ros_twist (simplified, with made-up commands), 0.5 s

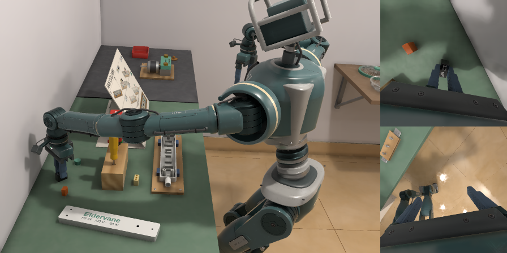R 321 -368 205, 1 0 -100, 0 -100 0, 110. L 591 442 28, 0 0 -100, 97 -23 0, 19. Base. Camera -324 1182 862, 44 -76 -49, -84 -53 8

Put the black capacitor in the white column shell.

right_twist: {linear: {x: 0.000, y: 0.000, z: 0.000}, angular: {x: 0.00, y: 0.00, z: 0.00}}
right_gripper: {position: 0.110}
left_twist: {linear: {x: -0.112, y: -0.014, z: 0.118}, angular: {x: 0.01, y: 0.00, z: 0.21}}
left_gripper: {position: 0.010}
cmd_vel: {linear: {x: 0.000, y: 0.000}, angular: {z: 0.000}}
